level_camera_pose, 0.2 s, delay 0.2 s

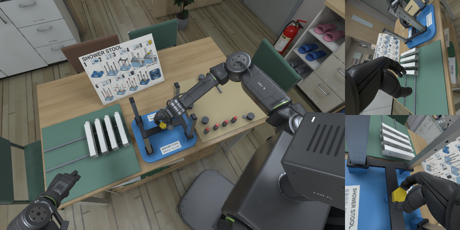R -34 830 385, 17 98 -7, -92 18 36, 33, tips 14 17 104, 20 61 105, 5 64 105, -8 34 49, -18 34 44. L -358 691 76, -33 94 12, -38 -1 -92, 35, tips 13 -16 105, 20 -63 106, 5 -63 106, -8 -34 56, -18 -33 50. Base. Camera 1683, 2 88 47, 100 -2 0
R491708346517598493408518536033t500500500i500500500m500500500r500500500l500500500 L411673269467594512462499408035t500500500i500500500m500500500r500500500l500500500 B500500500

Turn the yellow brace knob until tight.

R492708347502598482489518598018t499515497i499493498m500491498r499501499l500501499 Ll500500499
